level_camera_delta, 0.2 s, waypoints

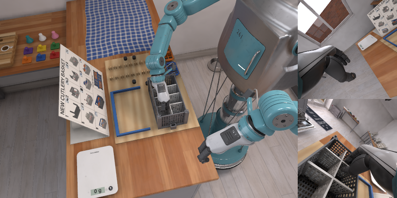R 29 929 583, 3 100 -9, 17 -9 -98, 2, tips 16 38 124, 22 54 126, 3 55 125. L 155 634 239, 0 100 0, 95 0 33, 40, tips 15 -19 124, 21 -74 125, 4 -74 125. Base. Camera 1027, -4 83 56, 100 5 0

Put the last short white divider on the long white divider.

R500500500500500500505t501497500i500504500m500504500 L500500500500500500499t500500500i500500500m500500500 B500500500
